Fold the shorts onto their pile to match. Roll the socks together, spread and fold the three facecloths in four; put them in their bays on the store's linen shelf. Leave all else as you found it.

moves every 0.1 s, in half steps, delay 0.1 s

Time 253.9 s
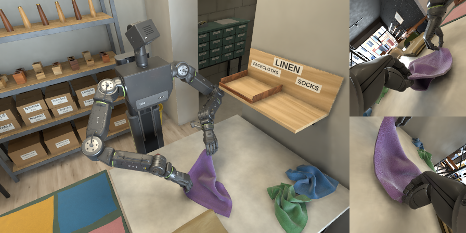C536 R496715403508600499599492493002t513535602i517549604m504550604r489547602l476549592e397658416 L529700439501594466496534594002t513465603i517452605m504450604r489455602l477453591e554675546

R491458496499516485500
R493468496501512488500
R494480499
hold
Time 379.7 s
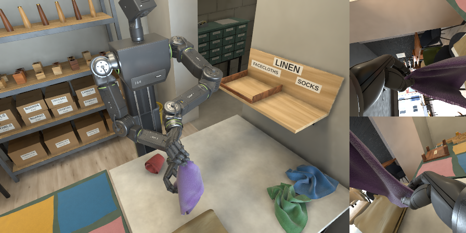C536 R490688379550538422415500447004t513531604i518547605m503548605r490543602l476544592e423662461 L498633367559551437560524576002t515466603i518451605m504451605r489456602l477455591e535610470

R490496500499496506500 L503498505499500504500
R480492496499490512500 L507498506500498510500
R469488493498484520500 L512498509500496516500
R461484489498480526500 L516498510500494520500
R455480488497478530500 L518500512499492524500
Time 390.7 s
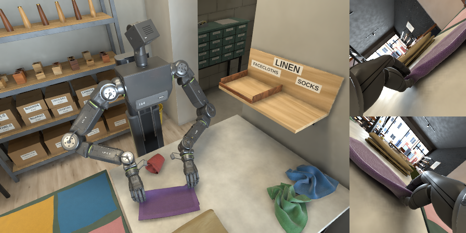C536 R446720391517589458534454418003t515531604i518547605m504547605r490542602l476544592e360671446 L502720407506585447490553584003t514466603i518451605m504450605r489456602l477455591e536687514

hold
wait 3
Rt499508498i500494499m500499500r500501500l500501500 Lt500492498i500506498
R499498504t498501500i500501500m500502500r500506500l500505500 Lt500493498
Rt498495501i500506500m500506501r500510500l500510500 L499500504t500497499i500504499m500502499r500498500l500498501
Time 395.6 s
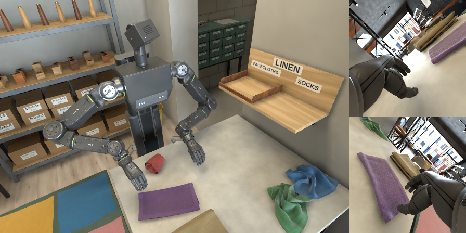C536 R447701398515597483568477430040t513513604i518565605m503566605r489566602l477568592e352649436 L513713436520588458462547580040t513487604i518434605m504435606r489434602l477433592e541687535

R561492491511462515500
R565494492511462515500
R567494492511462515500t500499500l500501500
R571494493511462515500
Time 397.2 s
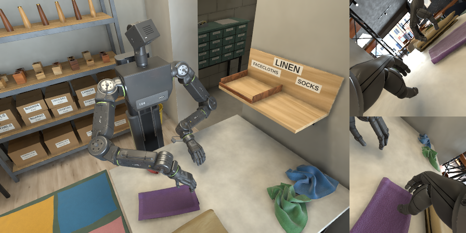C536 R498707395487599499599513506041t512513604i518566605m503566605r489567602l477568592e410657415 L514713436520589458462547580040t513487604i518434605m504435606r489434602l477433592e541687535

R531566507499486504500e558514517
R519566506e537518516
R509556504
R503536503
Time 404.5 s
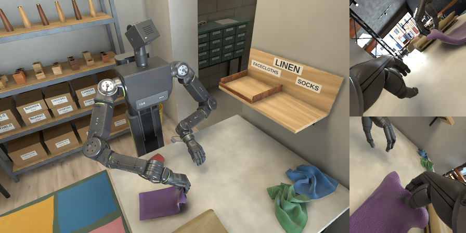C536 R491705393508600501598492518006t513532603i517551605m503552605r489547603l477549592e398661417 L513713436520589458462547580040t513487604i518434605m504435606r489434602l477433592e541687535

R439472491504500474500l500499500
R433474489506500475500m501497499
R433478489506500475500
R441486491504500480500
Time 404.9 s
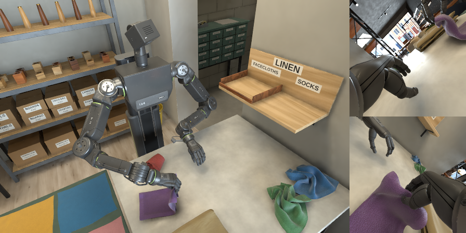C536 R481701391522597504596478518006t513532603i517551605m504551605r489547603l477548592e385661421 L513713436520589458462547580040t513487604i518434605m504435606r489434602l477433592e541687535

R453492492503500484500
R470496496e476496509
Rr500499499e487496503
hold
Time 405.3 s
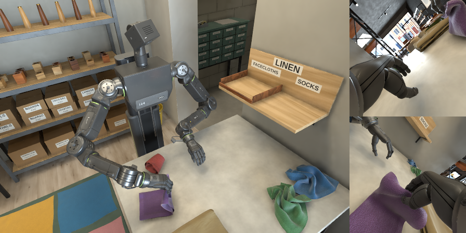C536 R475700390529596505594471517006t513532603i517551605m504551605r489547603l477548592e380661423 L513713436520588458462547580040t513487604i518434605m504435606r489434602l477433592e541687535

Rt501506498
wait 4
R501500504
hold
hold
hold
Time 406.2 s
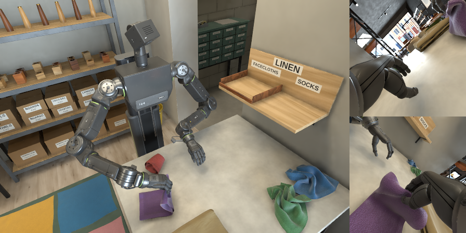C536 R475700390529596505594471517006t513532603i517551605m504551605r489547602l477548592e380661423 L513713436520589458462547580040t513487604i518434605m504435606r489434602l477433592e541687535

R490500500501500496500
R476502497500500492500
R460506493501500486500
R450510493502500482500
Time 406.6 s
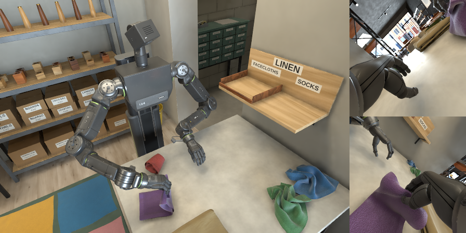C536 R472701390532595505593468517006t513532603i517551605m504551605r489547602l477548592e377661424 L513713436520589458462547580040t513487604i518434605m504435606r489434602l477433592e541687535

R446514492504502480500i500495499
R446518492504502480500
R448520493504502480500
R450522493502502482500r500499500
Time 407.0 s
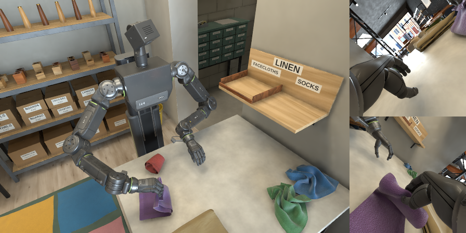C536 R464703388542590507589457516005t513532603i517550605m504550605r489547602l477548592e372664429 L513713436520589458462547580040t513487604i518434605m504435606r489434602l477433592e541687535

R452526494501502484500l500499500
R456528494501502486500
R458534495503502488500
R460538495503502488500
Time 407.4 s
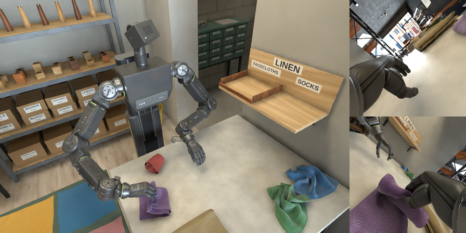C536 R458707387549587508585450514005t513532603i517550605m504550605r489546602l477547592e370666432 L513713436520589458462547580040t513487604i518434605m504435606r489434602l477433592e541687535

R462542496503502488500
R464542496501502488500e505518513
R472538498502502490500
R478530499
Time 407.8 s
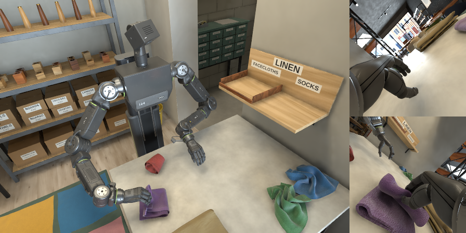C536 R451714386556583508582444513005t513532603i517550605m504550605r489546602l477547592e370670436 L513713436520589458462547580040t513487604i518434605m504435606r489434602l477433592e541687535

R487520501501500496500
hold
hold
hold
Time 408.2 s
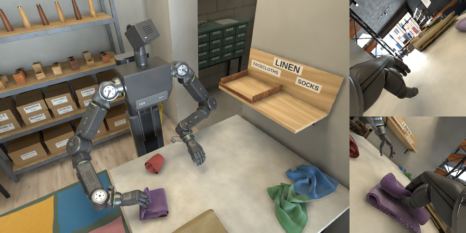C536 R450717386557582509581442512005t513532603i517550605m504550605r489546602l477547592e370671436 L513713436520589458462547580040t513487604i518434605m504435606r489434602l477433592e541687535

R500498502
hold
hold
hold
R500496500
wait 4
R500498502500500502500
R500498502499500504500t500503499i500498499m500499500r500501500l500502500
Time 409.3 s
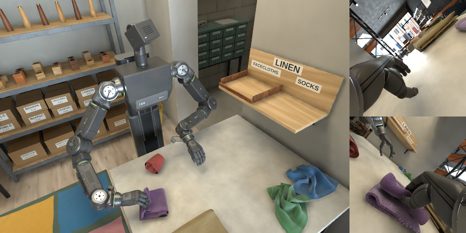C536 R450716385557582509581442512005t513532603i517550605m504550605r489546602l477547592e370671436 L513713436520589458462547580040t513487604i518434605m504435606r489434602l477433592e541687535

Rt500497501i500501500m499501500r500505500l500505500
R497496503499500506500t499489501i500508500m499507500r501508500l500511500
Rt499493501i500504500m500503500l500506500
R497496503499500506500t500490501i500507500m500507500r500509500l500507500
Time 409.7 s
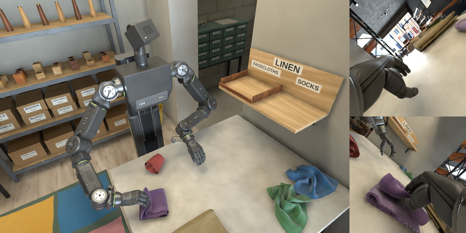C536 R449716386555583508582445513017t512525604i517555605m503555605r490553602l477555592e370670436 L513713436520589458462547580040t513487604i518434605m504435606r489434602l477433592e541687535

R498498502t500497500i500502500m500502500r500504500
R498498502499502504500t500493500i500507500m500507500r500508500l500509500
Rt500493500i500507500m500507500r500508500l500509500
R500498502500500502500
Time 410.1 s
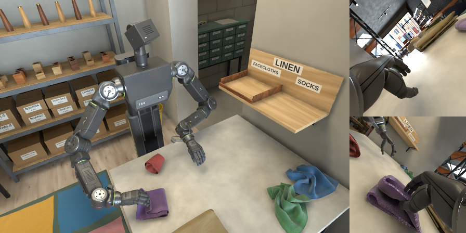C536 R449716385553584508584446512031t512518604i517561605m503561605r490562602l477564592e369669436 L513713436520589458462547580040t513487604i518434605m504435606r489434602l477433592e541687535

Rt500496500
hold
Rm500501500
hold
hold
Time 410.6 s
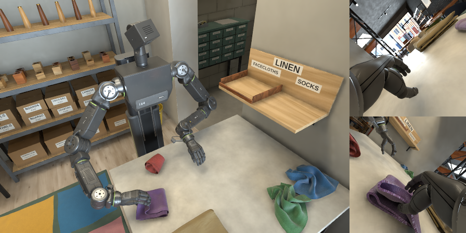C536 R449716385553585508584447513038t512514604i517564605m503565605r490565602l477567592e369669435 L513713436520589458462547580040t513487604i518434605m504435606r489434602l477433592e541687535

R487498501499502504500i500501500
R476496499498502508500t500499500m500501500r500501500l500501500
R464494496497502514500
R456492494499502516500
R458488495498504520500
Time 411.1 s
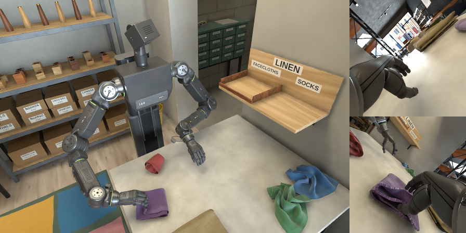C536 R444716385548588507587452512039t512513604i517565605m503566605r490566602l477568592e366667436 L513713436520588458462547580040t513487604i518434605m504435606r489434602l477433592e541687535

R460482495497506522500
R466470497497506522500
R472460498497506522500
R480456500498504518500
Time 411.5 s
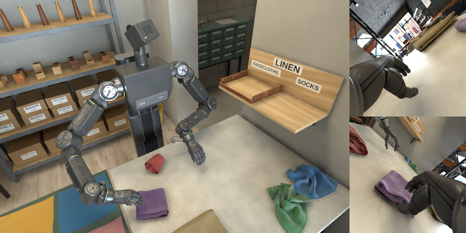C536 R438712384537593504592463510039t512513604i517565605m503566605r490566602l477568592e360660435 L513713436520589458462547580040t513487604i518434605m504435606r489434602l477433592e541687535

R488462499499504514500
R494474501498502510500
hold
hold
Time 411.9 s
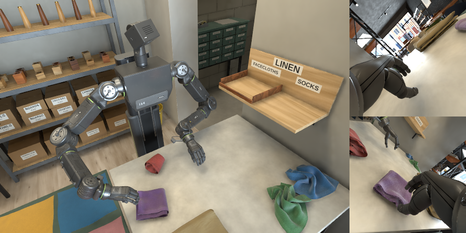C536 R436708383531595502595469509039t512513604i517565605m503566605r490566602l477568592e357656435 L513713436520589458462547580040t513487604i518434605m504435606r489434602l477433592e541687535

hold
hold
Le486510507
L500498502e458526524
Le428540539
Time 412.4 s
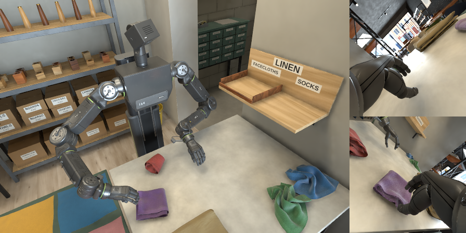C536 R436708383531595502595469509039t512513604i517565605m503566605r490566602l477568592e357656435 L513713436520589458462546580040t513487604i518434605m504435606r489434602l477433592e539688536

Le406546547
Le392544546
Le391538540
Le418524527
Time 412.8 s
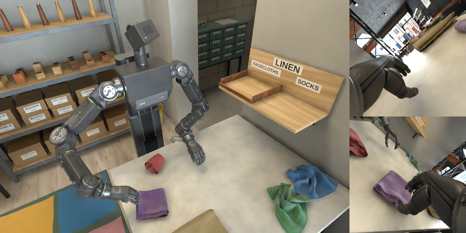C536 R436708383531595502595469509039t512513604i517565605m503566605r490566602l477568592e357656435 L513712436519589458462546580040t513487604i518434605m504435606r489434602l477433592e524695543

hold
hold
hold
hold
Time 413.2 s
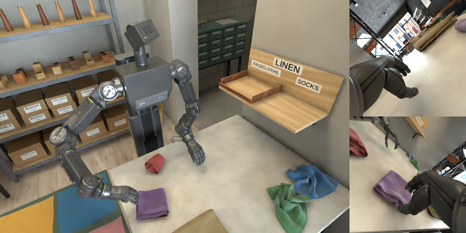C536 R436708383531595502595469509039t512513604i517565605m503566605r490566602l477568592e357656435 L513713436520589458462546580040t513487604i518434605m504435606r489434602l477433592e518697545

R511480505500504500500 L510488494
R523460507500508500500e491478494 L518478485
R539438511500512500500 L530464476
R552424514500516498500 L537456469i500501500m500501500
